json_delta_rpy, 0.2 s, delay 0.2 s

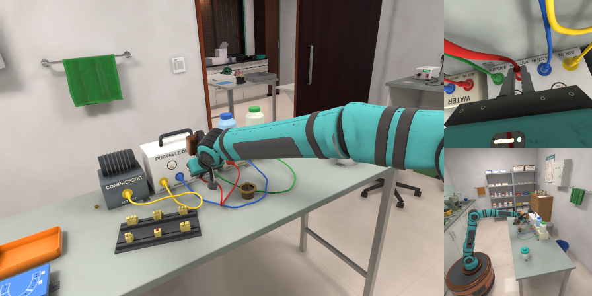R 851 433 53, 68 18 -71, -25 97 0, 13. Camera 37 513 496, 90 -19 -39, -24 -97 -8

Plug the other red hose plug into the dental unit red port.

{"arm": {"position": {"x": 5.5, "y": 1.2, "z": 0.1}, "grip": 0.00}}
